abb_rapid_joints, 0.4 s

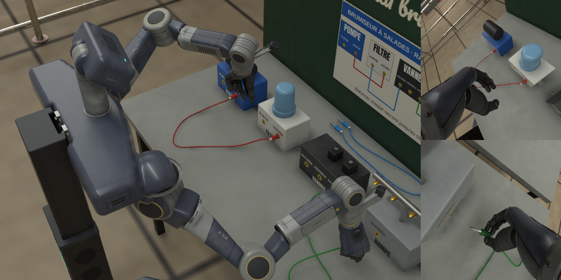R joints 46 56 -48 65 27 -102 90, 555 -404 73, 8 42 -90, -3 -91 -42, 10, tips 15 34 124, 24 59 126, 6 59 124, -10 43 56, -22 42 51. L joints 19 108 -88 77 88 -109 140, 530 103 284, 8 -27 -96, -13 -96 26, 25, tips 15 -27 124, 23 -66 125, 6 -66 125, -10 -40 66, -21 -39 59. Torso joints 615. Base. Camera -178 -1061 1393, 32 65 -69, 88 -48 -5
T_ROB_R: MoveAbsJ [45.5,56.0,-48.3,64.6,27.5,-101.6,90.1], vmax, fine, tool0;
T_ROB_R: g_MoveTo 9.7;
T_ROB_R: Set_thumb [14.9,34.4,124.5];
T_ROB_R: Set_index [24.4,59.1,125.5];
T_ROB_R: Set_middle [6.3,59.1,124.5];
T_ROB_R: Set_ring [-10.0,42.7,55.8];
T_ROB_R: Set_little [-21.9,41.8,50.6];
T_ROB_L: MoveAbsJ [18.7,108.1,-88.3,76.9,88.4,-108.8,140.2], vmax, fine, tool0;
T_ROB_L: g_MoveTo 24.6;
T_ROB_L: Set_thumb [15.2,-26.7,124.2];
T_ROB_L: Set_index [23.4,-66.2,125.4];
T_ROB_L: Set_middle [6.3,-66.3,125.3];
T_ROB_L: Set_ring [-9.8,-40.3,66.2];
T_ROB_L: Set_little [-21.0,-39.3,59.5];
Set_torso [615.1];
Set_base [0.0,0.0,0.0];

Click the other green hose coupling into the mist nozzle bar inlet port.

T_ROB_R: MoveAbsJ [34.5,63.4,-45.8,43.1,27.7,-95.8,92.1], vmax, fine, tool0;
T_ROB_R: g_MoveTo 0.0;
T_ROB_R: Set_thumb [17.9,50.4,119.5];
T_ROB_R: Set_index [22.4,50.1,122.5];
T_ROB_R: Set_middle [6.3,54.1,122.5];
T_ROB_R: Set_ring [-10.5,42.2,56.0];
T_ROB_R: Set_little [-21.2,41.1,51.3];
T_ROB_L: MoveAbsJ [18.8,108.1,-88.2,77.1,88.4,-108.9,140.4], vmax, fine, tool0;
T_ROB_L: g_MoveTo 24.5;
T_ROB_L: Set_thumb [15.0,-26.5,124.0];
T_ROB_L: Set_ring [-10.0,-39.8,66.1];
T_ROB_L: Set_little [-21.6,-39.3,59.0];
